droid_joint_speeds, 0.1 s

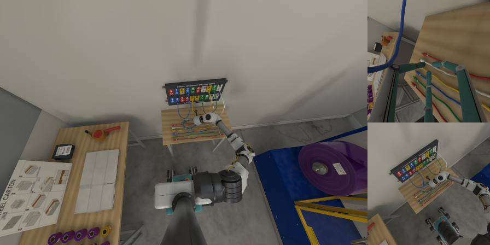R joints 31 41 -44 84 -86 57 -67, 558 -51 68, 18 73 -66, -13 -64 -75, 21, tips 0 -17 200, 15 9 200, -14 9 199. Torso joints 432. Base. Camera 44 -15 1137, 44 -3 -90, -9 -100 0

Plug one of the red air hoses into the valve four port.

[0.16, -0.25, -0.12, -0.27, -0.07, 0.06, -0.03, 0.88, 0.000, 0.000, 0.000, 0.000, 0.000, 0.000, 0.000, 0.000, 0.000, 0.000, 0.000, 0.000, 0.00]
